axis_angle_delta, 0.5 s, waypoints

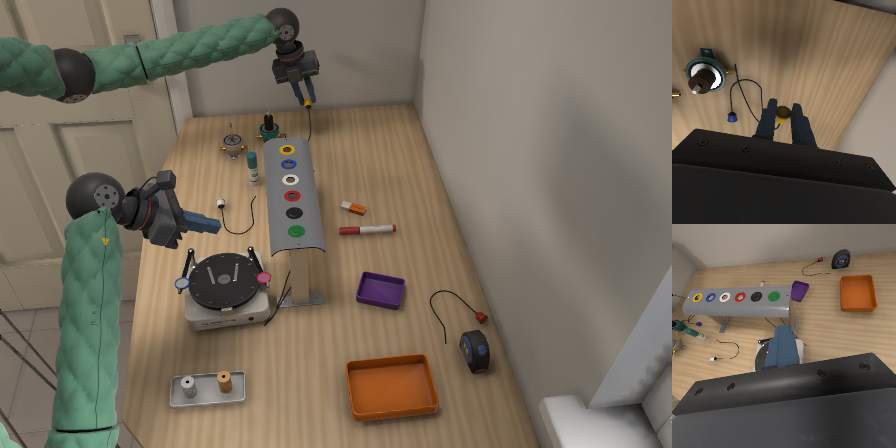R 537 -36 282, 81 -8 -58, -10 -100 0, 0. L 963 438 133, 23 -16 -96, 84 -47 28, 20. Base. Camera 341 -825 1078, 35 61 -71, 88 -48 1

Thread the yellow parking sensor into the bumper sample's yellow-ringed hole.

right position: 0.1 0.0 0.0
left position: -1.6 -2.6 9.9; rotation: 0.41 -0.67 -0.62 22.4; gripper: 0.0
base: 0.0 0.0 0.0
